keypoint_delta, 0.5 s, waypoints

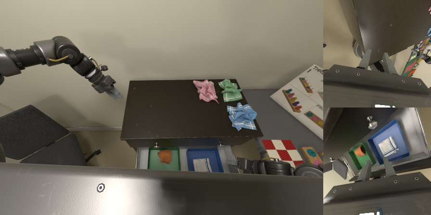R 371 708 108, -34 90 28, 89 41 -22, 35. L -234 521 406, 48 86 -15, 83 -50 -26, 35. Base. Camera 1052, 0 84 54, 100 0 0

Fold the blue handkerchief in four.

R601407537506502503498503481 L500500500 B500500500
